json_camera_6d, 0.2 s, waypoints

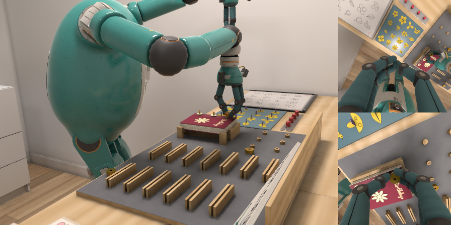R 195 -4 1074, 5 97 26, 65 17 -75, 11, tips 0 -17 145, 12 6 145, -12 16 147. L 231 -308 1244, 5 96 26, 1 26 -96, 0, tips 0 5 144, 12 -4 147, -12 -4 147. Base. Camera 375, -5 -96 -26
{"right": {"position": [0.195, -0.004, 1.074], "rotation": [0.762, -0.201, 0.616, 0.646, 0.166, -0.745], "gripper": 0.011, "thumb": [0.000, -0.017, 0.145], "index": [0.012, 0.006, 0.145], "middle": [-0.012, 0.016, 0.147]}, "left": {"position": [0.231, -0.308, 1.244], "rotation": [0.999, -0.050, -0.004, 0.009, 0.264, -0.965], "gripper": 0.000, "thumb": [0.000, 0.005, 0.144], "index": [0.012, -0.004, 0.147], "middle": [-0.012, -0.004, 0.147]}, "base": [0.000, 0.000, 0.000]}

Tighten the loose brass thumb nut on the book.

{"right": {"position": [0.194, -0.002, 1.072], "rotation": [0.982, -0.087, 0.170, 0.186, 0.242, -0.952], "gripper": 0.000, "thumb": [0.000, -0.006, 0.141], "index": [0.012, 0.002, 0.143], "middle": [-0.012, 0.003, 0.142]}, "left": {"position": [0.231, -0.308, 1.243], "rotation": [0.999, -0.051, -0.004, 0.009, 0.264, -0.964], "gripper": 0.000, "thumb": [0.000, 0.003, 0.144], "index": [0.012, -0.001, 0.145], "middle": [-0.012, -0.001, 0.146]}, "base": [0.000, 0.000, 0.000]}
